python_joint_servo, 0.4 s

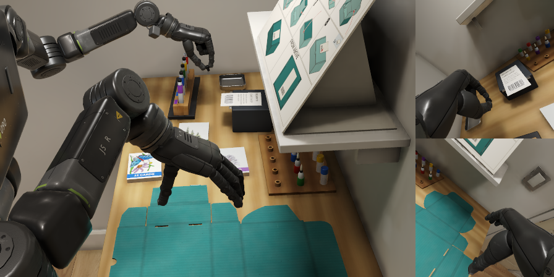R joints 89 60 -78 133 61 -87 72, 407 -199 262, 0 0 -100, 100 0 0, 96, tips 15 -12 123, 21 106 124, 4 106 125, -13 107 122, -28 104 102. L joints 2 55 19 92 68 -55 -15, 481 530 154, 29 -4 -95, -95 6 -30, 1, tips 15 -35 124, 16 -57 125, 7 -44 65, -10 -42 57, -22 -42 52. Torso joints 314. Base. Camera 384 -882 807, 5 84 -54, 99 -9 -5
right.servo_j([1.561, 1.047, -1.362, 2.327, 1.060, -1.513, 1.260])
right.gripper.move(0.096)
right.move_thumb(0.015, -0.012, 0.123)
right.move_index(0.021, 0.106, 0.124)
right.move_middle(0.004, 0.106, 0.125)
right.move_ring(-0.013, 0.107, 0.122)
right.move_little(-0.028, 0.104, 0.102)
left.servo_j([0.039, 0.958, 0.329, 1.609, 1.183, -0.957, -0.260])
left.gripper.move(0.001)
left.move_thumb(0.015, -0.035, 0.124)
left.move_index(0.016, -0.057, 0.125)
left.move_middle(0.007, -0.044, 0.065)
left.move_ring(-0.010, -0.042, 0.057)
left.move_little(-0.022, -0.042, 0.052)
torso.move(0.314)
base.move(0.000, 0.000, 0.000)

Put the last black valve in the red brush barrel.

left.servo_j([0.160, 1.100, 0.274, 1.329, 1.237, -1.079, -0.297])
left.gripper.move(0.000)
left.move_thumb(0.015, -0.042, 0.122)
left.move_index(0.017, -0.050, 0.124)
left.move_middle(0.007, -0.045, 0.065)
left.move_ring(-0.011, -0.043, 0.057)
